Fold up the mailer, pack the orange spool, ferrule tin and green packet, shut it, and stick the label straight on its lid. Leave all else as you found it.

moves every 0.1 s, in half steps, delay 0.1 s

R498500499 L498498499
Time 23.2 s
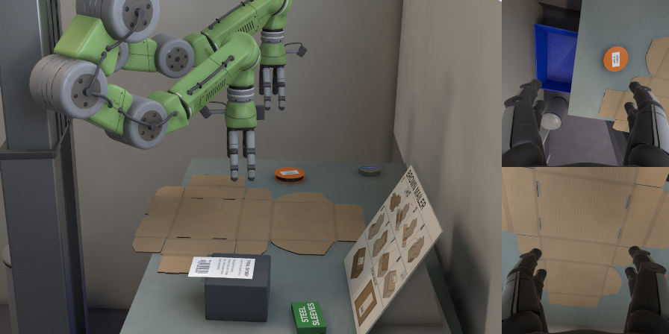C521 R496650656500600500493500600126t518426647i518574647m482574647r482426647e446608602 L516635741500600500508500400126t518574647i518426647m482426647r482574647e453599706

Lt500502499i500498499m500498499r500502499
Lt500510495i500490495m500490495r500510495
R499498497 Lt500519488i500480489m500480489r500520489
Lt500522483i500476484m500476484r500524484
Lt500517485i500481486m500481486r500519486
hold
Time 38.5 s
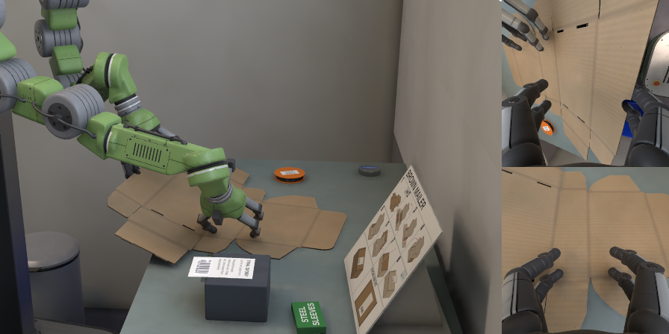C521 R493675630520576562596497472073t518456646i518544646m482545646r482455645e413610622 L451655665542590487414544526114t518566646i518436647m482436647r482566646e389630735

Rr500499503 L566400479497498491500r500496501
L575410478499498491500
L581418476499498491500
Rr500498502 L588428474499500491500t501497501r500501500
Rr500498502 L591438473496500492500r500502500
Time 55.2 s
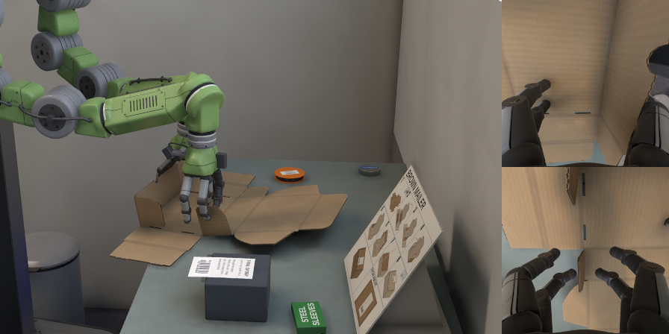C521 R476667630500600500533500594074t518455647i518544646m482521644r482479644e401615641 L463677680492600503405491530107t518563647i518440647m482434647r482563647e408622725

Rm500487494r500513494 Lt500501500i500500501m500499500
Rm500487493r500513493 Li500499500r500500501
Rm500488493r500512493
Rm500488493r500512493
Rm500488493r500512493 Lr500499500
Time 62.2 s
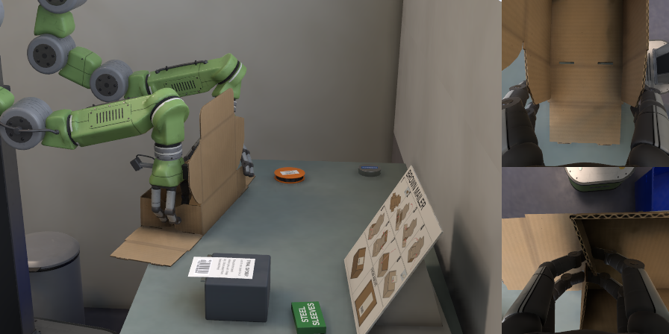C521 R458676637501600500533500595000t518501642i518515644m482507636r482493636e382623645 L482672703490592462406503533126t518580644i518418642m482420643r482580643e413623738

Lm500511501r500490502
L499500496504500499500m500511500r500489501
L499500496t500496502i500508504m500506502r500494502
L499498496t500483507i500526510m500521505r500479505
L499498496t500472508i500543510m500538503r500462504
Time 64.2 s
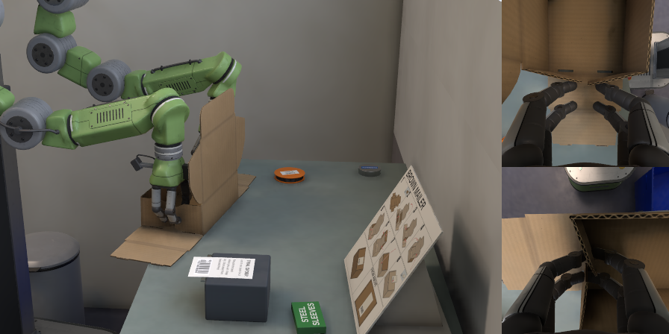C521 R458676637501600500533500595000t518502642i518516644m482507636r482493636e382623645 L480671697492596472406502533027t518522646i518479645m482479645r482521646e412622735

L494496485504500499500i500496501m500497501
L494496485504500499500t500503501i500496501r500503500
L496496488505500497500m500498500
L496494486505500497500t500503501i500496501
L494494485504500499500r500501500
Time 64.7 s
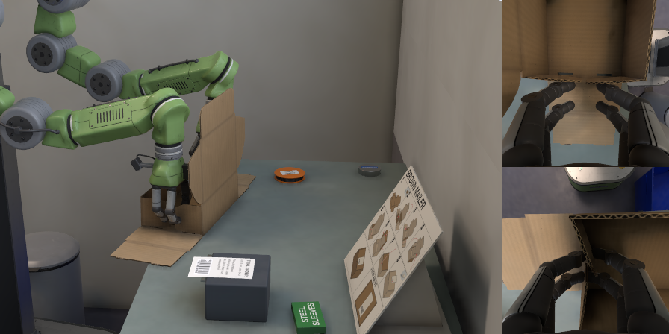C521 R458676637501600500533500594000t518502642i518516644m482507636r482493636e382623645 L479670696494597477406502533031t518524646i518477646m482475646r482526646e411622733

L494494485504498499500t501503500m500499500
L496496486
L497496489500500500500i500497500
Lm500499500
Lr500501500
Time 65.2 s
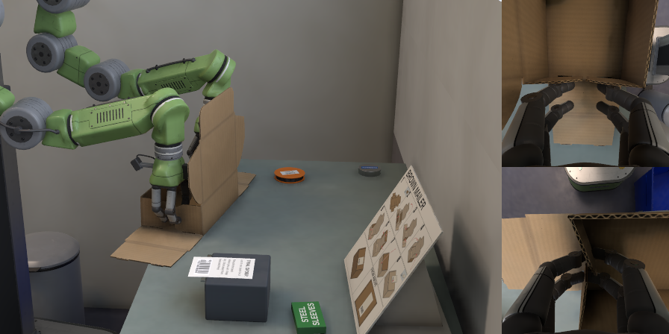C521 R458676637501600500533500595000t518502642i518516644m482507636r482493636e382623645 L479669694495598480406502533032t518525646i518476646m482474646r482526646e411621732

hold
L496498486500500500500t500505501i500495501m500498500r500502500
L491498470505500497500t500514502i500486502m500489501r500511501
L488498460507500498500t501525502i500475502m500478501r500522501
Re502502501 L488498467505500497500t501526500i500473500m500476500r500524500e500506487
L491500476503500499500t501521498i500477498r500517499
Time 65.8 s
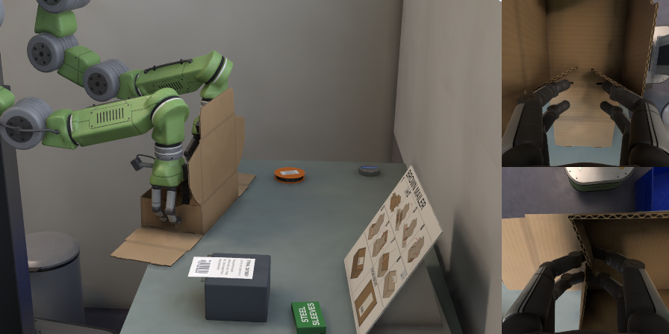C521 R458676637501600500533500594000t518502642i518516644m482507636r482493636e382623645 L477669690496598483406501533056t518537648i518465648m482463647r482537648e411621730

L494502479503500499500t500514498i500483497
L495504482504500499500t500509498i500487497
L493504483
L494506481503500499500
L494508481
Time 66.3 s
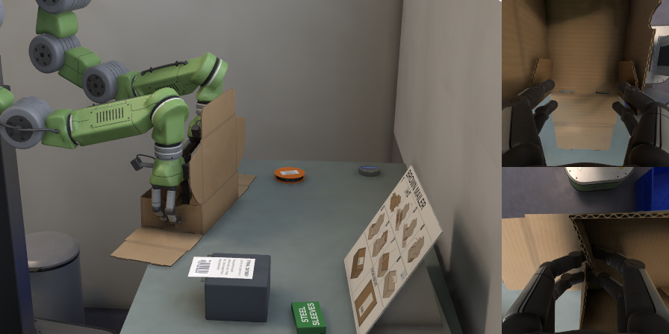C521 R458676637501600500533500594000t518502642i518516644m482507636r482493636e382623645 L476669685497599486406502533094t518555646i518445646m482447647r482553647e411621728

L494510481t500505500i500493499
L492512480504500501500r500501500
L492512480t501504500
L493514483t501504500i500492499
L494514487r500502500
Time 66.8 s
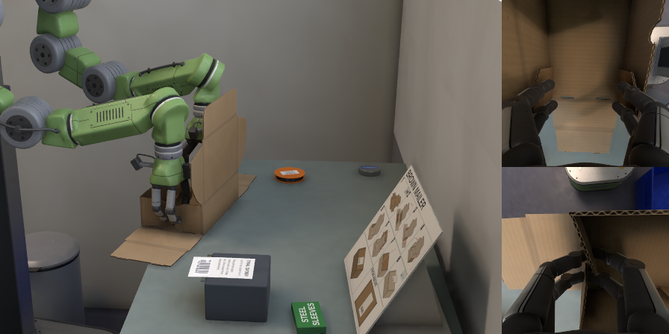C521 R458676637501600500533500595000t519502642i518516644m482506636r482493636e382623645 L475669681498599487406502533093t518555646i518446646m482447647r482553647e411621727

L496512492r500503500
L497510495i500491499
Lr500504499
hold
Lt501504500r500504499
Lr500505499
L496492494504506501500t500495500i500502500m500505500r500497500
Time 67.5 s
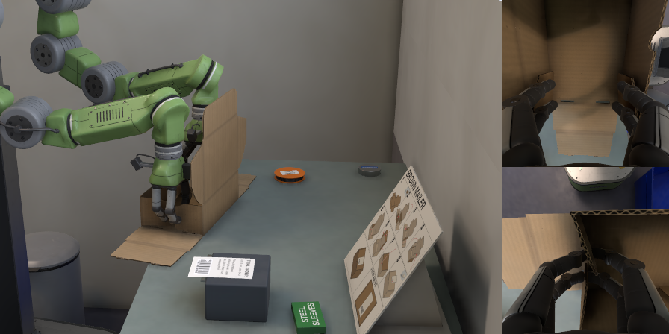C521 R458676637501600500533500595000t519502642i518516644m482506636r482493636e382623645 L474669680498599487406503533092t519555647i518447647m482447647r482552647e411621726

L495458490504520499500t500489500i500510500m500511500r500490500
L499436491505536497500t500489500i500511500m500512500r500489500
L502446501505550497500t500492500i500512500m500512500r500489500
R497514501 L503472509505560497500t500495500i500512500m500512500r500488500
R497510501 L505490516503568497500t500496500i500512500m500512500r500488500
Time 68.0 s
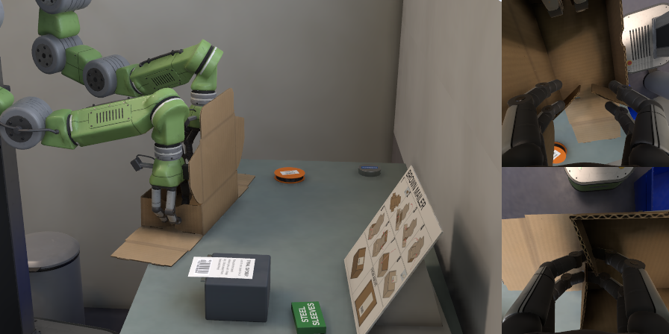C521 R458676637501600500533500594000t518502642i518517645m482507636r482493636e382623645 L474659679497600491419503559067t519542647i518459647m482461647r482539647e413617724

R497504501 L506500519504572495500t500494500i500512500m500511500r500488500
R497500501 L506502519504572495500t500490500i500505500m500505500r500494500
R497498501 L506502519504572495500t500488500i500505500m500504500r500496500e502500501
R497498501 L505498518504572495500t500495499i500508498m500508498r500491498e499498502
Re504504499 L504500520504572493500t500486495i500525492m500524492r500477492e497496503
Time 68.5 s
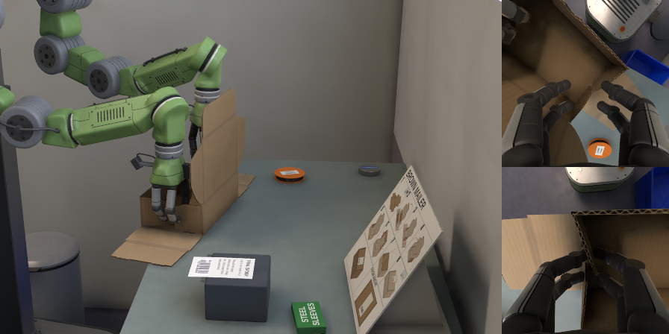C521 R458676637500600500533500595000t519502642i518517645m482507637r482493637e382622645 L476659683497600496471503596042t519529647i518471647m482473647r482527647e414617724

L504504520504570495500t500497499i500502499m500502499r500498499
L503512518504564495500t500500501i500494502m500493502r500508502
L503528511503550497500e495518503
L500548506503536499500
L499562502501524498500
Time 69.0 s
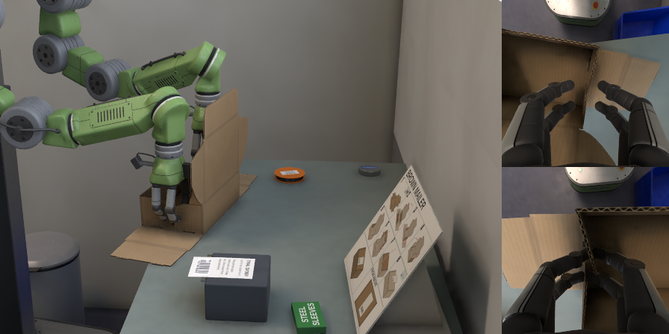C521 R458676637500600500533500594000t519502642i518517645m482507637r482493637e382622645 L477663688500600500524500597035t519526646i518475646m482475646r482525646e413619725

L499556502499516497500
L497532501
L497508501500502500500
hold
hold
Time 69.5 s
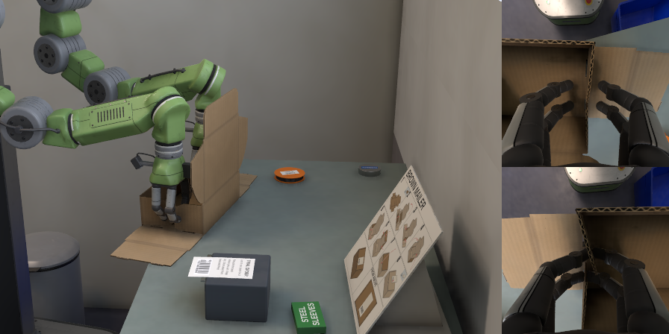C521 R458676637500600500533500594000t519502642i518517645m482507637r482493637e382622645 L477672688500600500534500594036t519526647i518474646m482474646r482526647e412625726

Lt500495500i500505500m500504500r500495500
hold
Lt500495500m500504500r500495500
Lt500495500i500505500m500504500r500495500
Lt500495500i500505500m500504500r500495500
Lt500495500m500504500r500495500
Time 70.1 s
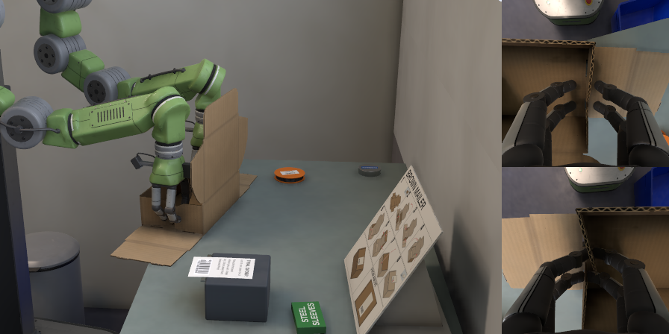C521 R458676637500600500533500594000t519502642i518517645m482507637r482493637e382622645 L477672688500600500533500594024t519520646i518479646m482479646r482520647e412625726

Lt500495500i500505500m500504500r500495500
Lt500495500i500505500m500504500r500495500
Lt500495500i500505500m500504500r500495500
Lt500495500i500505500m500504500r500495500
Lt500495500i500505500m500504500r500495500
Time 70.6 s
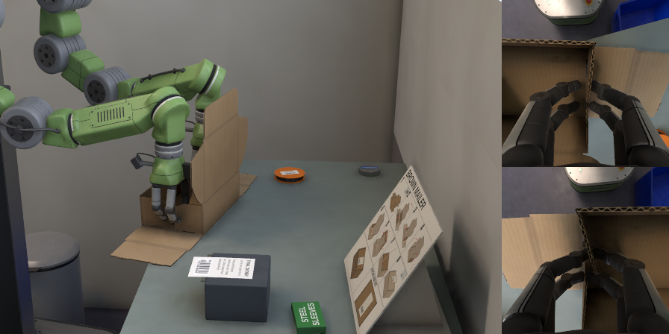C521 R458676637500600500533500594000t519502642i518517645m482507637r482493637e382622645 L477672688500600500533500594009t519512647i518487646m482485646r482513647e412625726

Lt500495500i500505500m500504500r500495500
Lt500495500i500505500m500504500r500495500
Lt499500500i500501500m500504501r500495500
Lt500501499i500500499m500504500
Lt500496498i500505498m500502499r500497498
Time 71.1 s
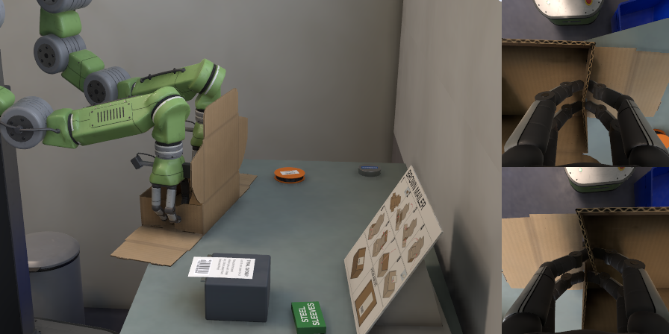C521 R458676637500600500533500594000t519502642i518517645m482507637r482493637e382622645 L477672688500600500533500594001t518508647i518490647m482490647r482507647e412625726

Lt500491497i500511496m500508496r500491496
Lt500487495i500516493m500514493r500485492
Lt500487494i500518491m500516492r500483491
hold
L498504499
L499510497499500497500
L497518497497500495500
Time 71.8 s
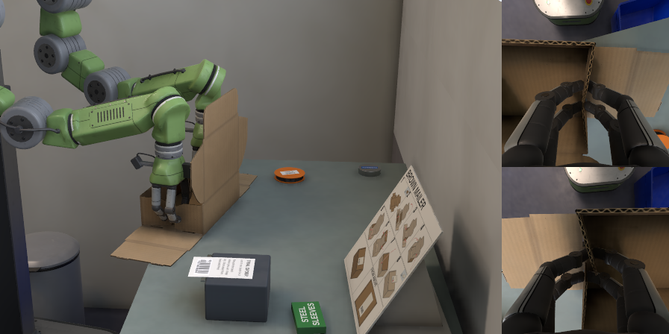C521 R458676637500600500533500594000t519502642i518517645m482507637r482493637e382622645 L477673688500600500533500594000t518505647i518492646m482491646r482505646e412625726

L497524497497500495500
L497528497
hold
hold
hold
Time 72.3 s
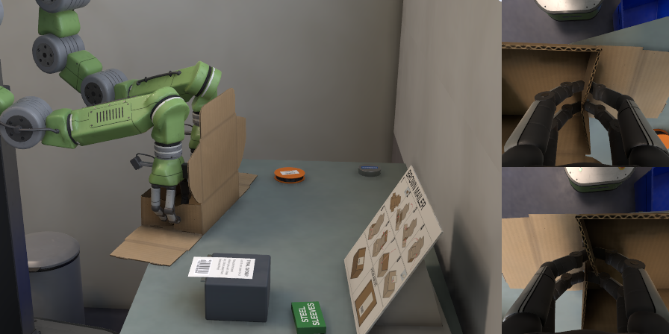C521 R458676638500600500533500594000t518503642i518518645m482507637r482493637e382623645 L477673687503600499534500594000t518506646i518492646m482491645r482504645e410626727

Rt500500499i500493498m500493497r500507497
R502496501t500500499i500499500m500499500r500501500
Rt500499500i500501500m500501500r500499500
Ri500502500m500501500r500499500
Rt500499500i500502500m500502500r500499500
R503494499t500498500i500503500m500502500r500498500
R502462494t500485502i500508500m500512504r500487504
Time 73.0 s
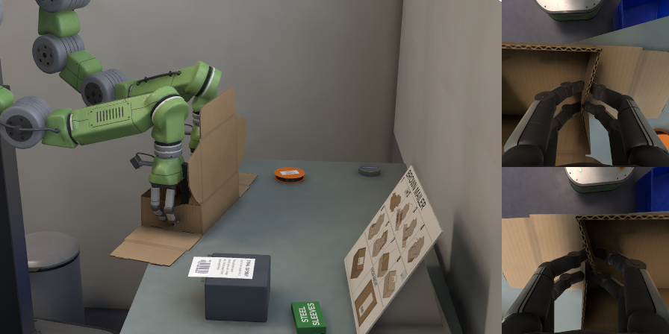C521 R458676638500600500533500594003t518500643i518519646m482509638r482491638e382622645 L477673687504600499534500594000t518506646i518492645m482491645r482504645e410626726

R500430487t500474503i500514501m500522507r500478507
R493424470505500497500t500473503i500518501m500527507r500473507
R481444448510500495500t500475501i500519500m500527504r500474504
R463474414516500490500t500482501i500515500m500520502r500481502
R450498391521500486500i500508500m500511501
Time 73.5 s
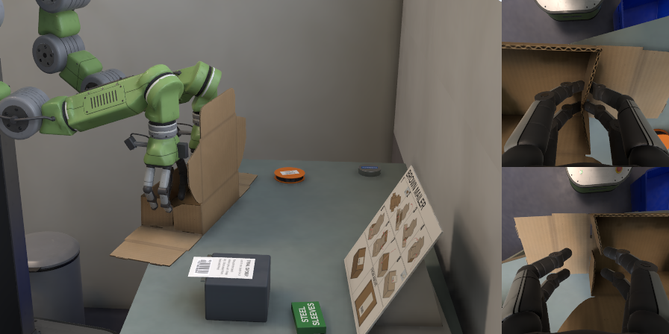C521 R456662632503600503533496594053t518469646i518538647m482537646r482463646e381617643 L477673687503600498534500594000t518506646i518492645m482491645r482504645e410626726

R443516380524500485500i500501500m500503500r500497500
R444528383523498482500i500498500m500499500r500501500
R444546389523498482500i500497500m500497500r500503500
R446560394523498482500i500497500m500496500r500504500
R453572405521498482500i500498500r500504500
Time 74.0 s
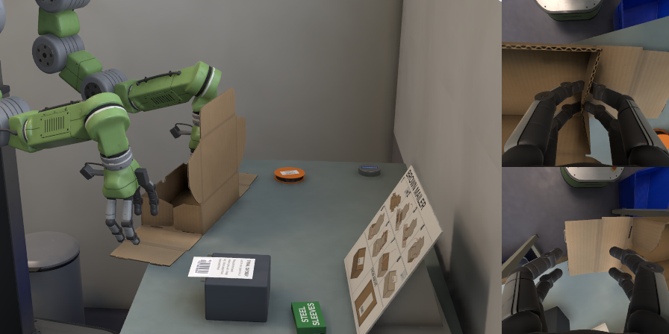C521 R442666604517596524529472591070t518458647i518544647m482546646r482454647e372620635 L477673687504600498534500594000t518506646i518493645m482491645r482504645e410626726

R462580422519498481500
R480590453515498486500
R498594480513498492500m500499500
R511596499511498493500
R513590504508498494500
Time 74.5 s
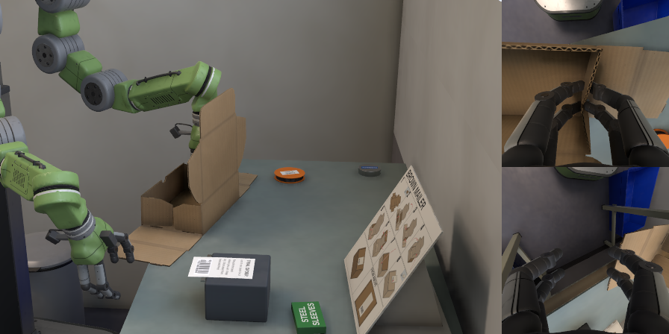C521 R434686588530586541522452585068t518458647i518542647m482543646r482458647e372628625 L477673687504600499534500594000t518506646i518493645m482491645r482504645e410626727

R511560506505500497500
hold
R503504503e498510506 Le497506501
hold
hold
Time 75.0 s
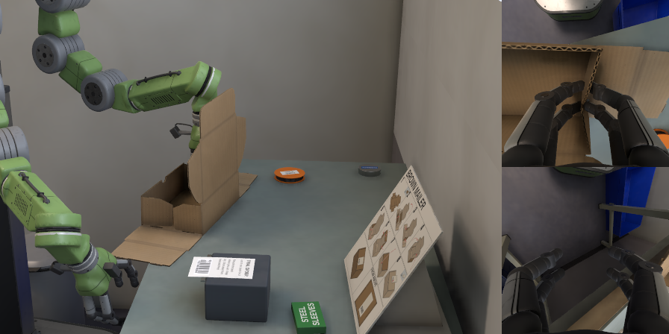C521 R436699588532583545520447583068t518458647i518542647m482542646r482458647e374632622 L477673687504600499534500594000t518506646i518493645m482491645r482504645e410626727

R509514518507498498500
R513524532514498496500
R510502528515498499500
R504466514511498504500
R500438506503500509500
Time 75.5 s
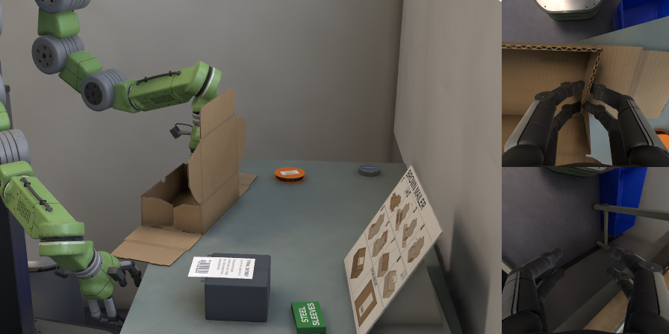C521 R437701593532579551518441579068t518458647i518542647m482542646r482458647e375633622 L477673687504600499534500594000t518506646i518493645m482491645r482504645e410626727

R498428508494500513500
R501418511486502517500 L499524504500498500500
R501414517480502521500
R505410525475502525500m500501500
R510410535472500527500
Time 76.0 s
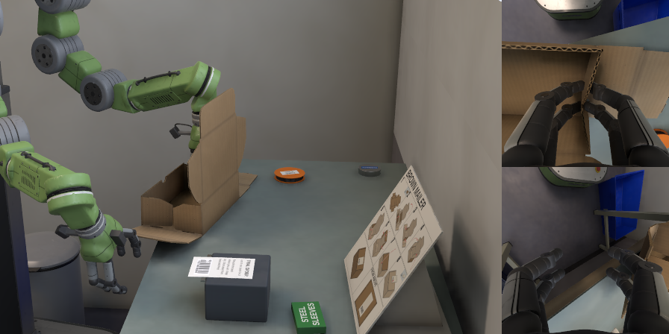C521 R436682595523586545526450583067t518458647i518542647m482541646r482458647e374626626 L477674687504600498533500594000t518506646i518493645m482491645r482504645e410626727

R516414547474500521500
R521424557479500514500
R528438568485500508500i500501500
R530454575492500504500i500502500e498484525 Le497506501
R531468580e502498520 Le497504501
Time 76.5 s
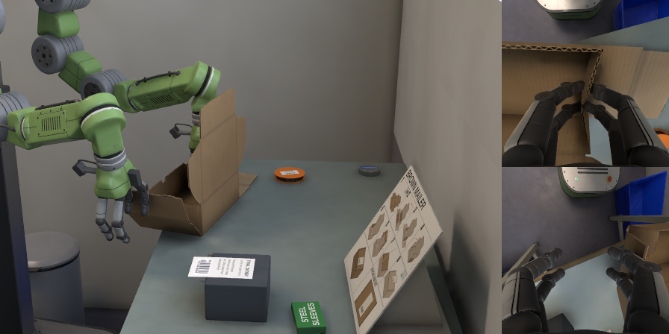C521 R440662607510596525533473591067t518458647i518541647m482542647r482458647e373616635 L477674687504600498533500594000t518506646i518493645m482491645r482504645e410626727

R531480578i500501500e503504516 Le497504503
R536488577504498499500
R542492577507498498500
R544498565507500498500i500500499 L499524502501500503500
R544506552
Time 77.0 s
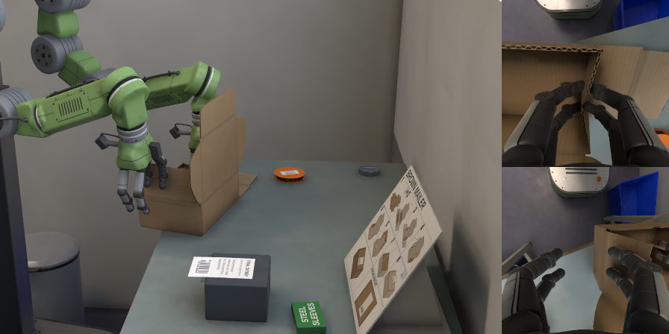C521 R448656626510596526532473591068t518458647i518542647m482541647r482458647e374616640 L477673687504600498533500594000t518506646i518493645m482491645r482504645e410626727

R541518541502500501500i500502500
R539524536m500505501
R534532532i500504501
R527534526m500506501
R518524514i500501500
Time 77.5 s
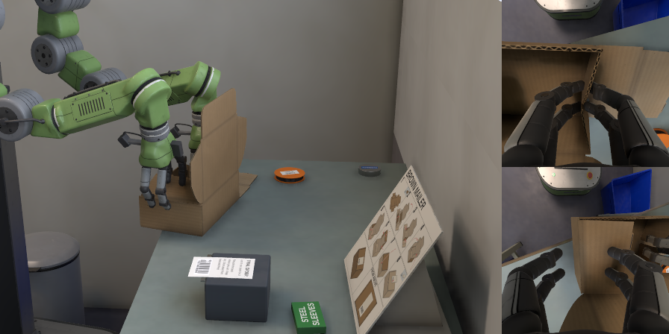C521 R457660637510596528532471590068t518458647i518542647m482540647r482458647e380617641 L477673687504600499533500594000t518506646i518493645m482491645r482504645e410626727

Ri500499500m500504500
Ri500499500
Rm500501500
Rt500503500i500497500m500498500r500503500
R502504501497500501500t500505500i500495500m500496500r500505500
R504506501496500501500m500495500r500505500
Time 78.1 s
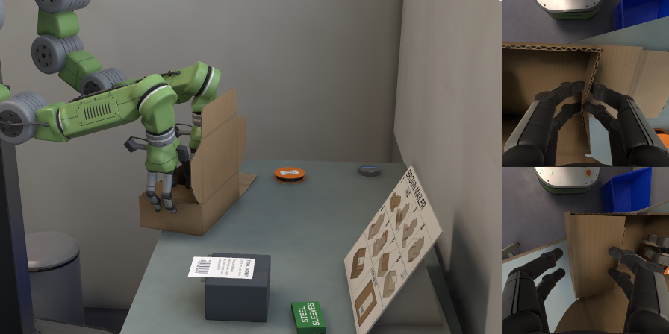C521 R459662639510596528532471590067t518460647i518543647m482544647r482459647e381619641 L477673687504600498533500594000t518506646i518493645m482491645r482504645e410626727

R504506501495500503500t500505500m500495500r500505500
R503506503493500502500t500505500i500495500m500495500r500505500
R504510506485500506500t500505500i500495500m500495500r500505500
R507514511479500508500t500505500i500495500m500495500r500505500
R506518508479500508500t500506500i500495500m500495500r500505500
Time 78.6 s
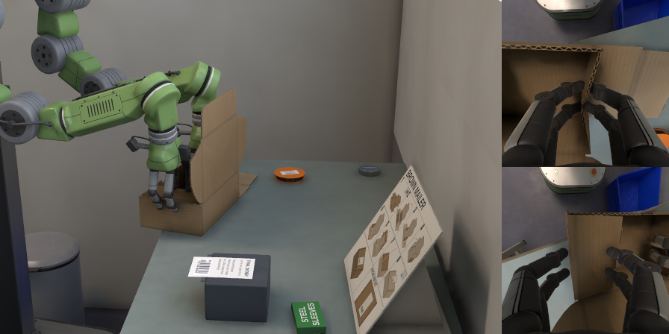C521 R460664640507598520533479592055t518468647i518539647m482539647r482466647e381619642 L477673687504600498533500594000t518506646i518493645m482491645r482504645e410626727

R503522503483500507500t500501500i500495500m500495500r500505500
R503526499485500506500i500495500m500495500r500500499
R501526498488500504500i500495500m500495500r500499500
R501522496489500503500t500502500i500499500m500498500r500502500
R499520496491500503500t500508498i500492499m500492498r500510498 L497524501
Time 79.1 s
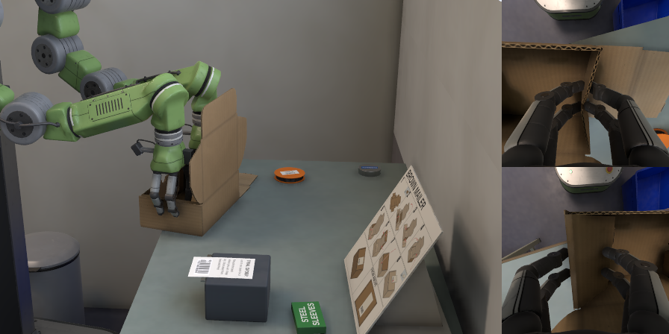C521 R460668640503600507534493594048t518469647i518533646m482533647r482468646e383620644 L477673687504600499533500594000t518506646i518493645m482491645r482504645e410626727

R499518496490500505500i500493499
R500516494490500505500t500507499i500492499m500492499r500509499
R502512494i500493499m500493499
R500510494t500504499i500493499m500493499r500506499
R500508494t500507498i500490498m500490498r500510498
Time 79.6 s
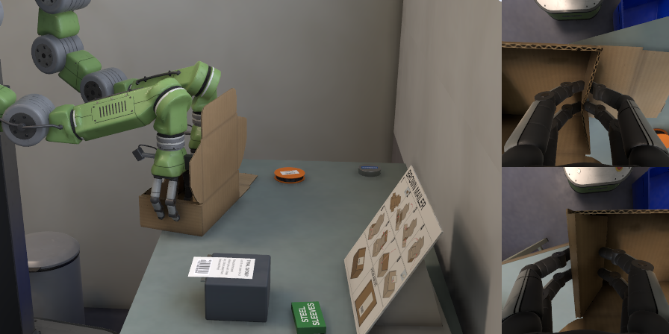C521 R459672639500600500534500594034t518477646i518527646m482527646r482477646e384621645 L477673687504600499533500594000t518506646i518493645m482491645r482505645e410626727

R498508493t500507499i500489498m500489498r500511498
R500506494t500507498i500488497m500489497r500511497
R500506494t500507498i500488497m500489497r500511497
R500504494t500508498i500488497m500489497r500512497
Rt500508499i500489497m500490498r500512497
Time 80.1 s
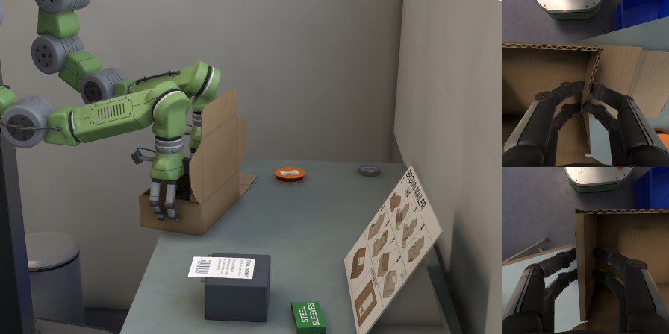C521 R458673637500600500534500594016t518486644i518517644m482517644r482486644e383622645 L477673687504600499533500594000t518506646i518493645m482491645r482505645e410626727

R501502498t500508498i500489496m500490497r500512496
R503504499t500509497i500489496m500489496r500514495
R503504499t500509497i500489496m500489496r500515494
Rt500509497i500488496m500488496r500515494
R502504501t500509497i500486495m500487495r500516494
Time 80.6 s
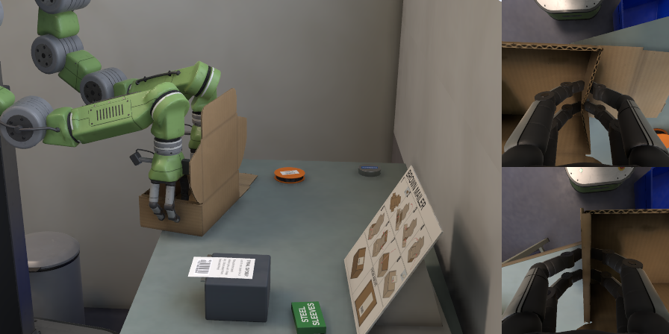C521 R458673636500600500534500594005t518491643i518512643m482512643r482491643e383622644 L477673687504600499533500594000t518506646i518493645m482491645r482505645e410626727

Rt500510496i500485494m500485494r500517493
Rt500511495i500484493m500484493r500518492
Rt500512494i500482491m500483492r500519490
Ri500481491m500482491r500520490
Rt500513493i500480490m500481490r500521489
Rt500514493i500479489m500479490r500522488 Lt500490496i500513495m500512496r500488495
Ri500478488m500479489r500523487 Lt500497499i500505499m500504499r500496499
Rt500515492i500477488m500478488r500524487 L497522501t500501500i500499500m500499500r500501500
Rt500516491i500476487m500477487r500525485 L497520501t500501500i500499500m500499500r500501500
Rt500517491i500475486m500476487r500526485 L499510502t500501500i500498500m500499500r500501500
